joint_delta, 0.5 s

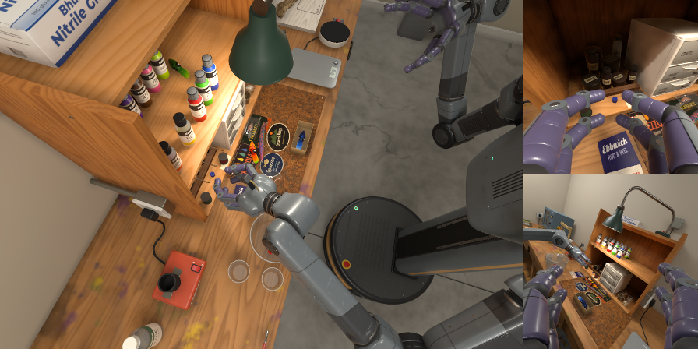R joints -3 11 53 140 -85 88 -149, 439 -289 337, 77 64 -7, 60 -68 42, 151, tips 22 -87 176, 22 87 176, -22 87 176, -22 -87 176. L joints 32 45 -26 100 -136 49 -79, 795 177 95, 82 -27 -50, -31 -95 1, 25, tips 22 26 175, 22 -18 174, -22 -18 174, -22 18 174. Torso joints 637. Camera 628 425 811, 10 -39 -92, -95 -31 3

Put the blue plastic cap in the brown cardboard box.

R500499500500501500499500 L581390451370433533493503t500498501i500495502m500495502r500505502
